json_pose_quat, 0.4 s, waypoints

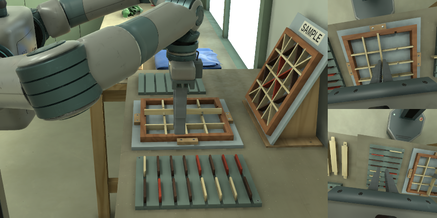R 529 -290 156, 0 0 -100, 0 100 0, 18. L 551 39 43, 0 0 -100, 0 100 0, 5. Camera 455 -1127 602, 4 90 -43, 100 -4 0
{"right": {"position": [0.529, -0.290, 0.156], "rotation": [0.002, 0.000, -1.000, 0.000], "gripper": 0.018}, "left": {"position": [0.551, 0.039, 0.043], "rotation": [0.002, 0.000, 1.000, -0.001], "gripper": 0.005}}

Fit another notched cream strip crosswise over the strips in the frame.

{"left": {"position": [0.552, 0.041, 0.042], "rotation": [0.001, 0.000, 1.000, -0.001], "gripper": 0.000}}
